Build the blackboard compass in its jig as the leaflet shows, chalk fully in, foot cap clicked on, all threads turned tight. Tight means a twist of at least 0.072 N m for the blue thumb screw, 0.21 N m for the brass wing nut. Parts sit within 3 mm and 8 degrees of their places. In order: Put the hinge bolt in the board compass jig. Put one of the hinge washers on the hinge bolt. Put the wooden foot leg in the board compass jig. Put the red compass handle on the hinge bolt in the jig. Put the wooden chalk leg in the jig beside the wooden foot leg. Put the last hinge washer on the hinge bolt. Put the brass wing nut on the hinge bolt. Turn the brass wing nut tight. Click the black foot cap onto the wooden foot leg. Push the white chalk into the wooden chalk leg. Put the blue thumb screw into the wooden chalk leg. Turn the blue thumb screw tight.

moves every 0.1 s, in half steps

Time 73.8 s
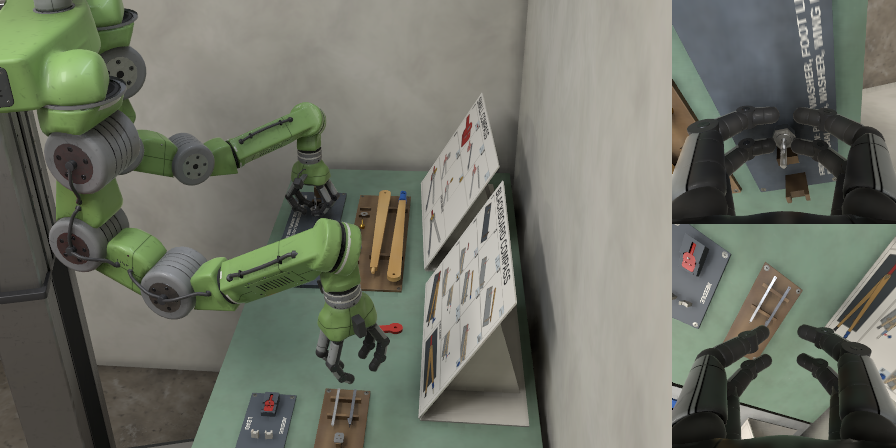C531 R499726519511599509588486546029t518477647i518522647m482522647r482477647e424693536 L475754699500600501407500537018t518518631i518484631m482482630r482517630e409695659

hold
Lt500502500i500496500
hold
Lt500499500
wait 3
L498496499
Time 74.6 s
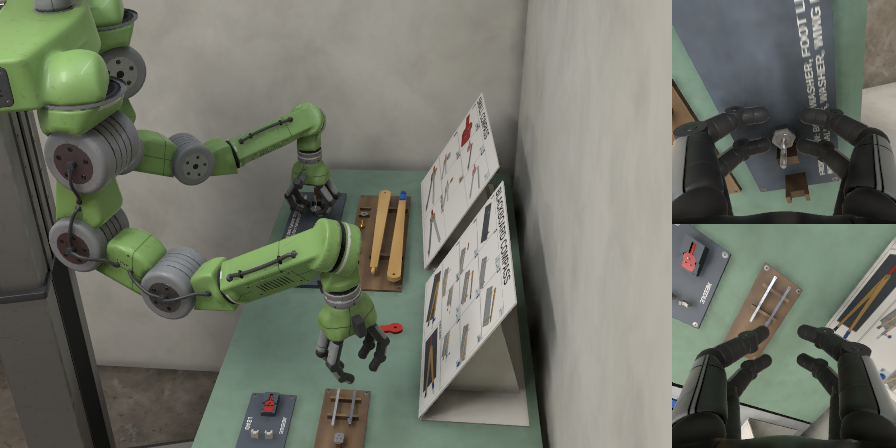C531 R499726519511599509588486546029t518477647i518522647m482522647r482477647e424693536 L475754699500600501407500537028t518522631i518478631m482479631r482522631e409695659

L498486499
L498472499
L498458499
L498450499
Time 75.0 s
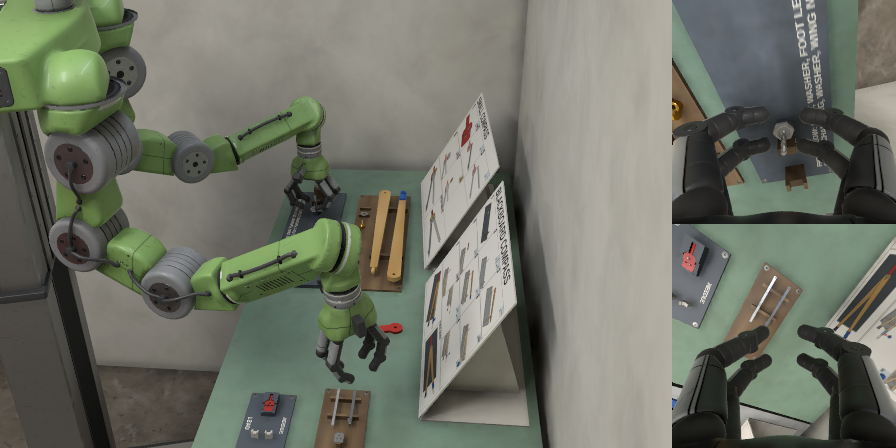C531 R499726519511599509588486546029t518477647i518522647m482522647r482477647e424693536 L475750699500600501407500537028t518522631i518478631m482479631r482522631e409693659

L498450499
L498458499
L498476499
hold
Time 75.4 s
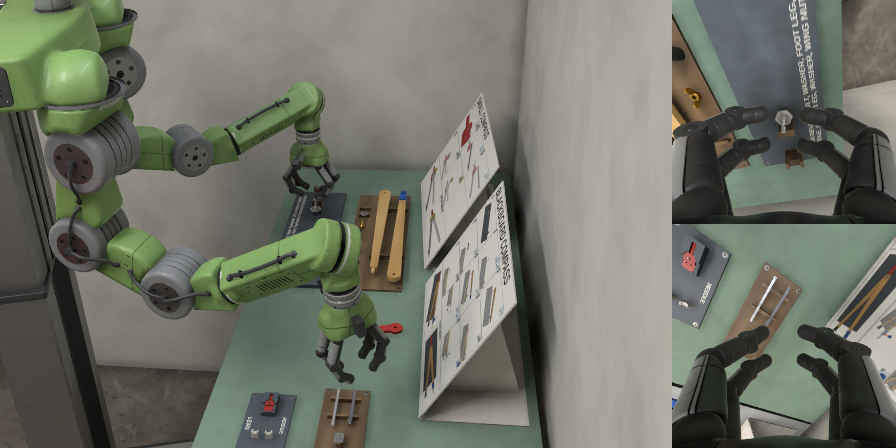C531 R498726519511599509588486546029t518477647i518522647m482522647r482477647e424693536 L475741699500600501407500537028t518522631i518478631m482479631r482522631e409689659

hold
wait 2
Lt500501501i500499501m500498501r500501501
Lt500511509i500489510m500489510r500511510
Lt500527516i500470517m500470517r500530517
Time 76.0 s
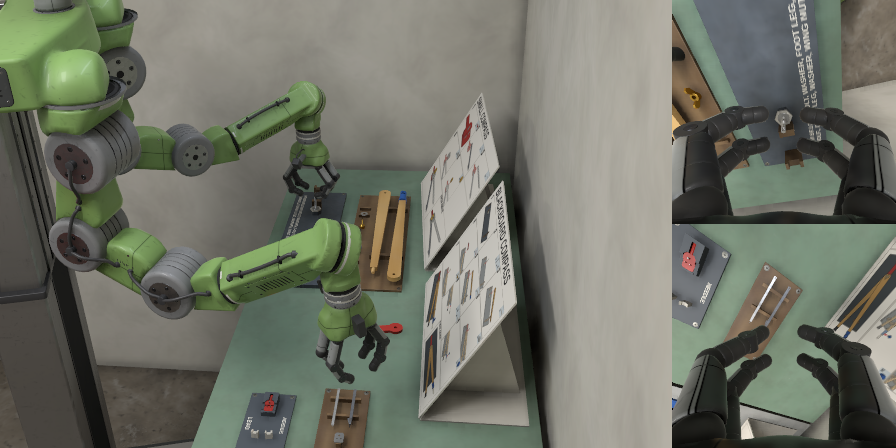C531 R499726519511599509588486546029t518477647i518522647m482522647r482477647e424693536 L475741699500600501407500537032t518524633i518476633m482476633r482524633e409689660

Lt500544515i500456515m500455515r500545515
Lt500539507i500460506m500460506r500541506
Li500475499m500474499
Lt500511498m500489498r500511498
